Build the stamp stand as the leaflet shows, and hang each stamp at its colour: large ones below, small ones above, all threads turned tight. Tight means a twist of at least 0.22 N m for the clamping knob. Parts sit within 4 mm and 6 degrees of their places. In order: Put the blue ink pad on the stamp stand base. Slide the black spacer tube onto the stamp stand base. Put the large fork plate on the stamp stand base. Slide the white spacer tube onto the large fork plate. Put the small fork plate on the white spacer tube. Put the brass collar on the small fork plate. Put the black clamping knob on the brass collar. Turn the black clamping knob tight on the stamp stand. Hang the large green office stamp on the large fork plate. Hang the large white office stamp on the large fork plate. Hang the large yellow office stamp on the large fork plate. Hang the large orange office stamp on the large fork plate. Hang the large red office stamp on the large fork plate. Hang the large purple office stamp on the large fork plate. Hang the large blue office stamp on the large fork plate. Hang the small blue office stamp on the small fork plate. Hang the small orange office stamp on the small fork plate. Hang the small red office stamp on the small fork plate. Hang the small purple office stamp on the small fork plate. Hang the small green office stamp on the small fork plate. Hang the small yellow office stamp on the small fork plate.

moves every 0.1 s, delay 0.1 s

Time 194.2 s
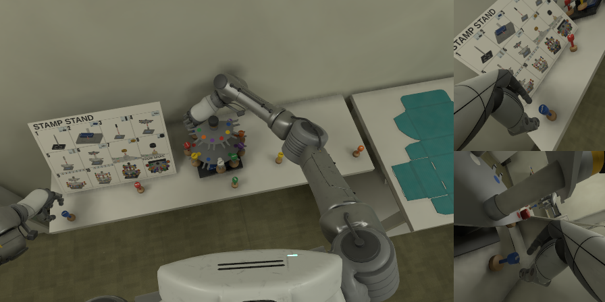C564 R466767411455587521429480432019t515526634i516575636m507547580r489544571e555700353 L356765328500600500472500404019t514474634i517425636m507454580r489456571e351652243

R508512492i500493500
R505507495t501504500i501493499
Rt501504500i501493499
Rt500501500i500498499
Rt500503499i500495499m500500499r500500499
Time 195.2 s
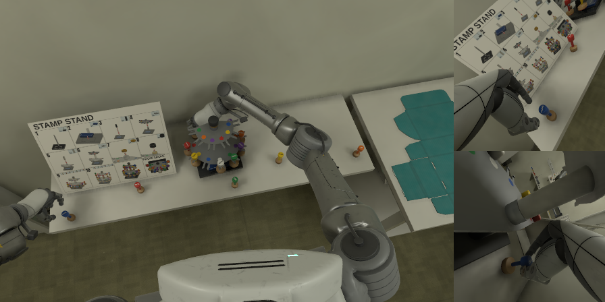C564 R468768409454586522429479433009t515531634i517566636m507547576r489544567e559702353 L356765328500600500472500404019t514474634i517425636m507454580r489456571e351652243

R525487514500513500500t501513497m500500497r500500497e529496500
R531491517500517500500t501512497m500500497r500501497e534497498
R530490516500518501500e534498497
R519483510500517501500t501513497m500500497r500501497e532496498
R506471504501514501500
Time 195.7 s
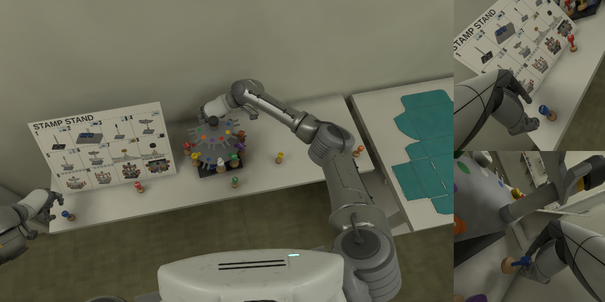C564 R481763417461587531415479452009t515531634i517566635m507547572r489545564e577700352 L356765328500600500472500404019t514474634i517425636m507454580r489456571e351652243

R493462496501511500500t501513497m500500497r500501497
R487456492500509500500
R482450491500509501500t501513497m500501498r500501499
R481448490500510501500
R482451491501509501500
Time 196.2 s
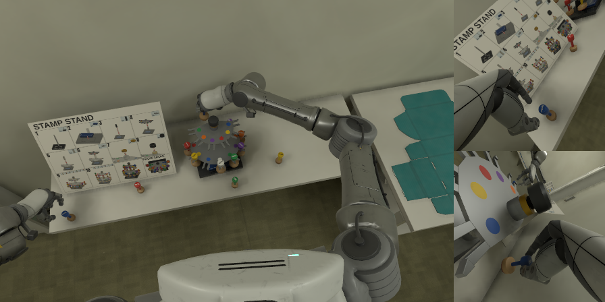C564 R476742415468587539407480469009t515531634i517566635m507548569r489546560e585689355 L356765328500600500472500404019t514474634i517425636m507454580r489456571e351652243

R485458491500508501500
R486464490500507501500
R485467487500507501500
R483476479500507501500
R482486471500506500500
